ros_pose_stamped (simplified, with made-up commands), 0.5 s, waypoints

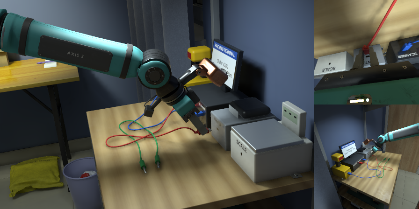R 840 -131 875, 53 -2 -85, 4 100 0, 17. Camera 500 -1044 1338, 22 90 -37, 96 -27 -9
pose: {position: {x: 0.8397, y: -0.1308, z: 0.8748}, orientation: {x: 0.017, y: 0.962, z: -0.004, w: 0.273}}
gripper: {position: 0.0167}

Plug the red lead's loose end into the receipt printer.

pose: {position: {x: 0.8589, y: -0.1358, z: 0.8744}, orientation: {x: 0.017, y: 0.962, z: -0.004, w: 0.271}}
gripper: {position: 0.0079}
